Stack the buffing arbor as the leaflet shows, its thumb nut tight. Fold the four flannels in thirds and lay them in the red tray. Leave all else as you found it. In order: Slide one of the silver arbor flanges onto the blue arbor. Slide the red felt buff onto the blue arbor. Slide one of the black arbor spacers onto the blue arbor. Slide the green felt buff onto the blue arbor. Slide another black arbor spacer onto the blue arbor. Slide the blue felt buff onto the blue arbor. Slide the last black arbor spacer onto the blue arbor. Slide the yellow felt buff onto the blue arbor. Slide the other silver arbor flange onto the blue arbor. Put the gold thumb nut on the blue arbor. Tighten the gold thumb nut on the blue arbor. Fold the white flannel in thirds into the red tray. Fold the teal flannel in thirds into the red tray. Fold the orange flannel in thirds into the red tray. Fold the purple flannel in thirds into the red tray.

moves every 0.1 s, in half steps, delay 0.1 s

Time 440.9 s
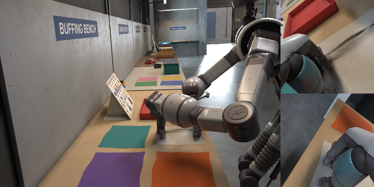C514 R571643572500600499489499401030t522533653i530583655m506584654e609604703 L523644576500600501489501401042t521473653i529410655m506411654e588589464

R500508500t499500500 Li501499500
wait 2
Ri501502500
Rt500502500i501500500m500498500 L500508500t500498500i500503500m500502500
Rt500503500i500496500m500499500 Lt500495499i499504499m500501500
Rt501509498i500493498m500498499 Lt501488498i499509498m500503499
Rt501513497i499490497m500496499 L498506500t501483497i500510498m500505499
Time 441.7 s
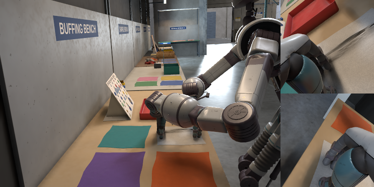C514 R571643571500600499489499401028t521534653i530582655m506583654e609604703 L523644576500600501489501401038t521471653i530413654m506412654e588589464

R498506502t501514496i500490497m500495498 L498506500502500498500t501485497i500509498m500505499
Rt501511497i500493498m500496499 Lt501490498i500506499m500505499
R500504500t501505499 L500504500t500497500
R500506500t500502500i500497500 L502504500t500503501i500500501m500501501
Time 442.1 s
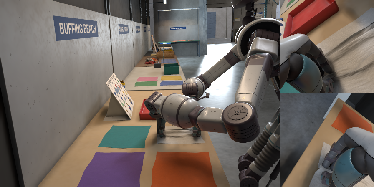C514 R571644572500600499489499401008t522547650i530573652m506577652e609605703 L523645576500600502489502401013t523454650i530423652m506418653e588590464

Rt500500501i500499501m500500501 L502506500t499505502i500498501
Rt500498501i500500501m500501501 Lt499506502m500500501
R500508500t500497501i500501501 Lt499506502i500497501
Rt500496501m500500501 Lm500500501
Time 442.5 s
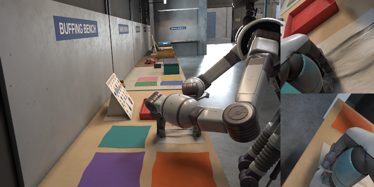C514 R571644571500600499489499401010t521544651i530572653m506577653e609604703 L523645576500600502489502401016t522457651i530422653m506420654e588590464

Lt500506502i500498501
Rt500496502i500503501m500501501 Lt500507502i500498501m500499501
R500508502t500495502i500505501m500500501 Lm500500501
Rt500497501i500502501m500501501 Lt499507502
Rt501501500i500498500m500499500 L498508498t499508502i500498501
R500508502 Lt499509502
Rt501504499i500496499m500498499 L498508498t500504501i500501500m500502500
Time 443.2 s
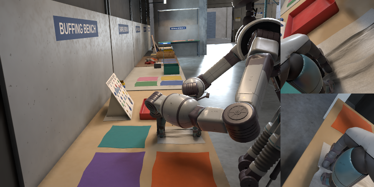C514 R571644571500600499489499401011t521544652i530573654m506576654e609605703 L523644576500600502489502401020t522460652i530420654m506420654e588589464

Rt501508498i500494498m500497499 Lt500499500i500502499
Rt501507498 L500506498t501492498i500506498m500503498
Rt501506499i500496499 Lt501486496i500509497m500504498
Rt501502500i500499500 L500506500t501488497i500507498
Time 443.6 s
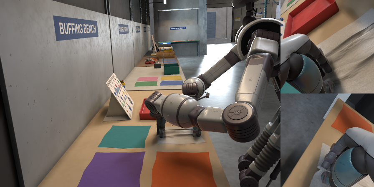C514 R571644572500600499489499401003t521548651i530569652m506574653e609605703 L523645576500600502489502401017t522459652i530422653m506422654e588589464

Rt501500501m500500501 Lt501494499
Rt500499501i500500501 Lt500500501i500501500
Rt500497501i500501501m500501501 Lt500503501i500499501m500500501
R500506500m500501501 Lt499505501i500498501
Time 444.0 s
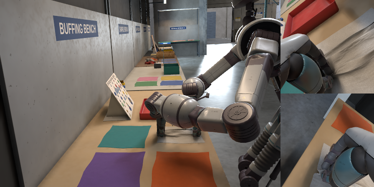C514 R571644572500600499489499401002t522549651i530568653m506573653e609604703 L523645576500600502489502401002t523449650i530429652m506425653e588590464

R500506500t500499500i500500501m500500501 Lt500502501i500500501m500501501
Rt500503500i500498500m500498500 L498504500t500495499i500504500m500503500
Rt501506499i500496499 Lt501491497i500506498m500503499
R500504500m500498500 Lm500503499
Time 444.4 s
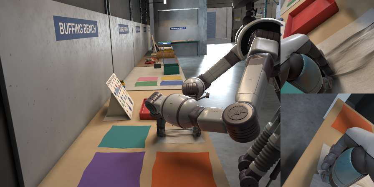C514 R571644572500600499489499401000t522549652i530568654m506572653e609604703 L523645576500600502489502401000t522449650i530430653m506428653e588590464

Rt501508497i500494498m500497499 Lt501492498i500505499m500503500
Rt501512496i499492497m500496499 L500504498i500506499
R500506500i499491497 Lm500502500
Rt501512496m500498499 Lt500491497i500507498m500503499
Ri500491497m500498499 Li500508498
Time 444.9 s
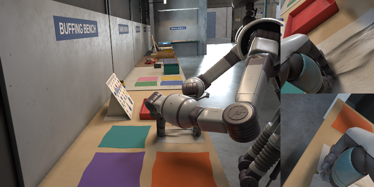C514 R571644572500600499489499401000t521550651i530567654m506568653e609605703 L523645576500600502489502401000t523449651i530430653m506430653e588589464

R498504500
Rt502512496 Lt501490497
Lm500502499
Ri499491497 Li499508497
Rt502512496 Lt501489496m500503499
Rt502513496m500498500
Ri500490497
Ri500490496
Rt502514495i499489496m500498499
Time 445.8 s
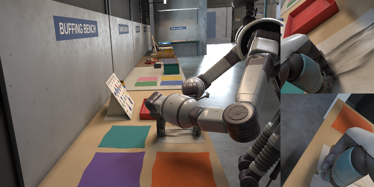C514 R571644571500600499489499401000t521551652i530567654m506567653e609604703 L523645576501600502489503401000t522449651i530430653m506432652e588589464

R500504500m500497499 L498504500
R500502502 L498502500
R500500502
L500500500
R500498500 L500498500
R500496500 L500496500
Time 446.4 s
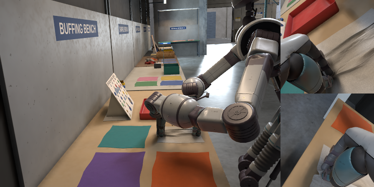C514 R571644572500600499489499401000t521551652i529567654m506566653e609604703 L523645576501600502489502401000t522449651i530430654m506432652e588589464

R500494498 L500494500
R500492498 L500492500
R500490500 L500492500
R500490500 L500490500
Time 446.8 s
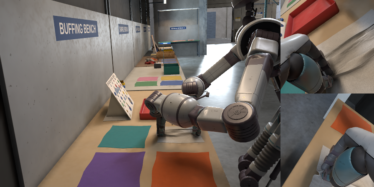C514 R571642572500600499489499401000t521551652i529567654m506566653e608604703 L523643576500600502489502401000t522449651i530430654m506432652e588589463

R500490500 L500490500
R500486500 L500486500
R500484500 L500484500
R500486500 L500486500
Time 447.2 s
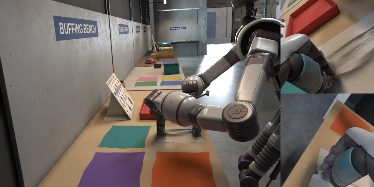C514 R571640572500600499489499401000t521551652i529567654m506566653e608603703 L523641576500600502489502401000t522449651i530430654m506432652e588588463

L500492500
hold
R500500500
hold
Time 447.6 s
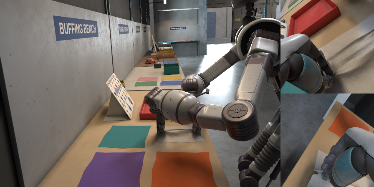C514 R571638572500600499489499401000t521551652i529567654m506566653e607603703 L523639576500600502489502401000t522449651i530430654m506432652e587587463

hold
R500496502 L500496502
R500490504 L500490504
R499482506 L499482506
R501476508 L501478508
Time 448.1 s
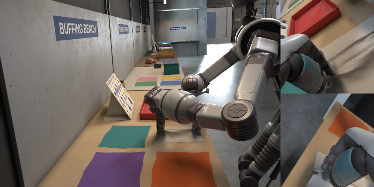C514 R571636572500600499489499401000t521551652i529567654m506566653e607602704 L523637576500600502489502401000t522449651i530430654m506432652e586587463

R501470510 L501472508
R501468510 L501468510
R501468510 L501466510
R501468510 L501468510
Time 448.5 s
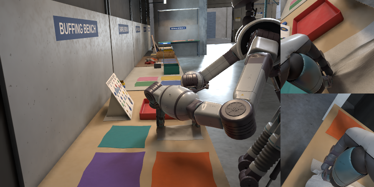C514 R571629574500600499489499401000t521551652i529567654m506566653e605599706 L523631578500600502489502401000t522449651i530430654m506432652e585586464

R501468510 L501468510498500500500
R501468510 L501468510
R501468510 L501468510
R501468508 L501466508
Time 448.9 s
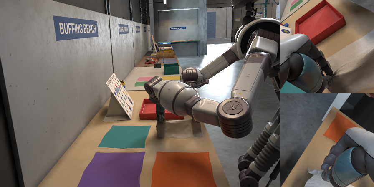C514 R571623576500600499489499401000t521551652i529567654m506566653e604596708 L524624580500600501489501401000t522449651i530430654m506432652e582585465

R499466506 L501466508
R499466506 L501468508
R499466508 L501468508
R501468508 L499466508
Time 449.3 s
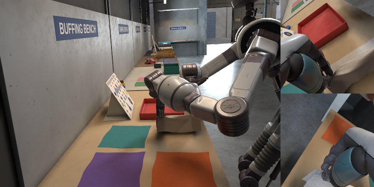C514 R571617578500600499490499401000t521551652i529567654m506566653e602594708 L524618582500600501489501401000t522449651i530430654m506432652e580584465

R501468506 L501466508
R499466506 L501466508
R499466506 L499466506
R499466506 L499468506
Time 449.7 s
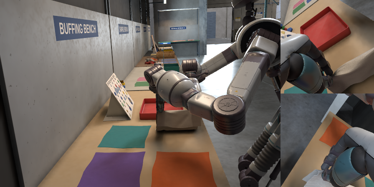C514 R572609579500600499490499401000t521551652i529567654m506566653e600591709 L524611583500600501489501401000t522449651i530430654m506432652e578582466

R502466504 L499466506
R500466504 L501466506
R500466504 L501466506
R499468506 L501466506
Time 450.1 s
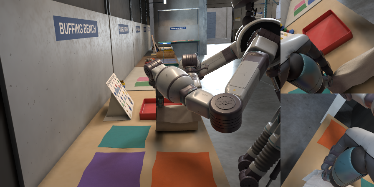C514 R572602580500600499490499401000t521551652i529567654m506566653e597586710 L524603585500600501489501401000t522449651i530430654m506432652e574581468

R499466506 L499466506498500500500
R499466506 L499466506
R502466504 L499466506
R502468504 L502466504
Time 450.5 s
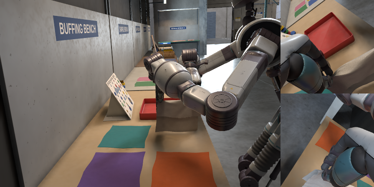C514 R572595581500600499490499401000t521551652i529567654m506566653e595583710 L524596586500600500489500401000t522449651i530430654m506432652e571579470

R500466504 L502466504
R500466504 L499466506
R500466504 L499466506
R499466506 L499468506
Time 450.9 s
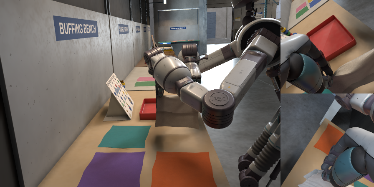C514 R572588582500600499490499401000t521551652i529567654m506566653e593579710 L524589587500600500489500401000t522449651i529430654m506432652e568577472

R500470504 L501470506
R500476504502502500500 L502476504
R502482502 L502482502
R500486502 L500486502
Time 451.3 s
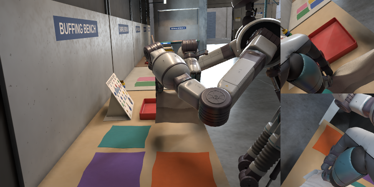C514 R572583583500600500489500401000t521551652i529567654m506566653e591576710 L525584588500600500489500401000t522449651i529430654m506432652e566576473

R500494500
hold
hold
hold
